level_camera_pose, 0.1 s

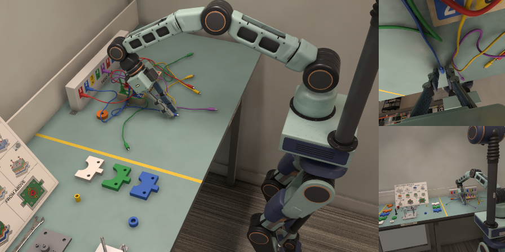R -76 974 1144, 58 79 -20, 33 0 95, 21. Base. Camera 1928, 0 68 74, 100 0 0
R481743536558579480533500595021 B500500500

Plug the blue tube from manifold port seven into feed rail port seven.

R481743536558579480533500595000
